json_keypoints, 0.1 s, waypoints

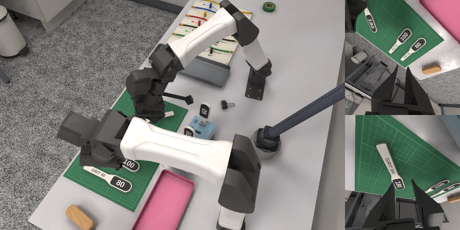R 395 22 52, 32 20 -93, -54 84 0, 44. L 413 250 175, 39 -16 -91, -24 93 -27, 22. Camera 180 486 836, 16 -52 -84, -96 -29 0
{"right": {"points": [356.6, -2.7, 163.4, 412.0, -5.2, 52.2, 377.6, 48.8, 52.3]}, "left": {"points": [366.9, 269.2, 284.3, 408.2, 269.5, 169.7, 418.2, 230.2, 181.0]}}

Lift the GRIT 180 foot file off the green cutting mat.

{"right": {"points": [356.2, -7.9, 162.4, 412.2, -10.2, 51.6, 377.9, 43.8, 51.6]}, "left": {"points": [366.9, 269.1, 284.2, 408.1, 269.7, 169.5, 418.3, 230.5, 180.7]}}
